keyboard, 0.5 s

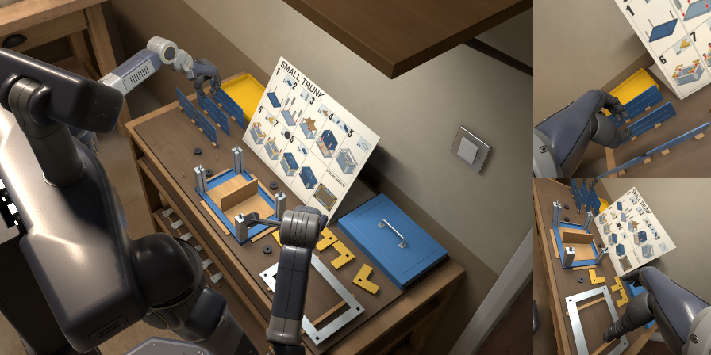R 73 1005 671, 0 100 0, 24 0 97, 96, tips 15 -12 123, 21 106 124, 4 106 125, -13 107 122, -28 104 102. L -185 1081 1283, 4 100 2, -81 4 -59, 18, tips 15 -30 124, 24 -63 125, 6 -63 125, -10 -40 66, -21 -39 59. Base. Camera 1222, 0 76 65, 100 0 0

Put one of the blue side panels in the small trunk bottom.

L> d1 s1 x1
